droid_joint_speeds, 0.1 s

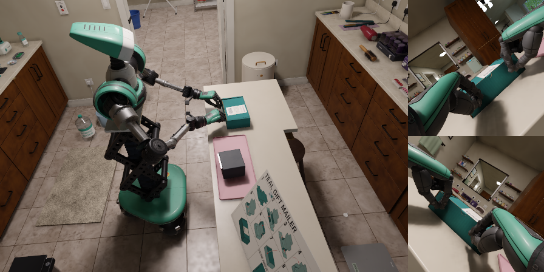R joints 52 47 -84 109 -33 -38 97, 533 -37 923, 59 29 -75, 68 32 66, 0, tips 15 42 122, 24 48 125, 5 50 125, -10 41 61, -22 41 55. L joints 11 38 -37 113 -21 -30 58, 527 94 922, 62 -20 -76, -72 24 -65, 0, tips 15 -41 124, 24 -50 125, 7 -50 125, -10 -41 61, -21 -40 55. Torso joints 316. Base. Camera 449 -1315 2007, -2 73 -68, 100 -5 -8

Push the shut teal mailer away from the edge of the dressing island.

[0.15, -0.28, 0.00, -0.53, -0.03, 0.20, 0.11, 1.00, 0.000, 0.000, 0.000, 0.000, 0.000, 0.000, 0.010, -0.005, 0.004, 0.000, 0.000, 0.000, 0.000, 0.000, 0.000, 0.43, -0.14, -0.13, -0.51, 0.22, 0.17, -0.09, 1.00, 0.000, 0.000, 0.000, 0.000, 0.000, 0.000, 0.000, 0.000, 0.000, 0.000, 0.000, 0.000, 0.000, 0.000, 0.000, 0.009, 0.000, 0.000, 0.00]
